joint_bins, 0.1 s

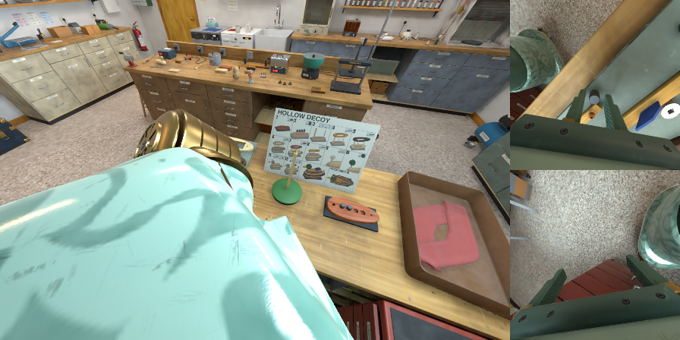R joints -39 0 8 104 19 -100 36, 16 -340 734, -37 -26 -89, 9 94 -31, 110. L joints -44 -2 67 113 77 -110 149, -52 516 877, 0 -1 -100, 14 99 -1, 33. Torso joints 449. Base. Head 69 48. Camera 61 73 1484, 24 62 -75, 93 -36 0

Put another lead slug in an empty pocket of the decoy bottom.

128 128 128 128 128 128 128 255 128 128 128 128 128 128 128 0 128 128 128 128 128 128
